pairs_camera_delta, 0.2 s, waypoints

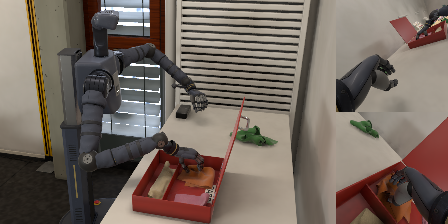R 115 258 1798, 28 87 40, 95 -32 4, 38, tips 15 20 124, 21 73 125, 4 73 125, -12 74 122, -27 76 109. L 173 -13 2263, 13 97 -20, -43 23 87, 21, tips 15 -28 125, 21 -64 126, 4 -65 126, -13 -64 121, -28 -67 110. Base. Camera 1747, 0 -93 -38

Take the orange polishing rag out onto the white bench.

R: position x=+1 y=+0 z=+1 rotation rx=-0.1 ry=-0.5 rz=+1.1 grip=+1 thumb thumb_x=+0 thumb_y=+0 thumb_z=+0 middle middle_x=+0 middle_y=+0 middle_z=+0 ring ring_x=+0 ring_y=+0 ring_z=+0 little little_x=+0 little_y=+0 little_z=+0 | L: position x=+0 y=+0 z=+0 grip=-1 thumb thumb_x=+0 thumb_y=+0 thumb_z=+0 index index_x=+0 index_y=+0 index_z=+0 middle middle_x=+0 middle_y=+0 middle_z=+0 | base forward=+0 left=+0 turn_left=+0.0
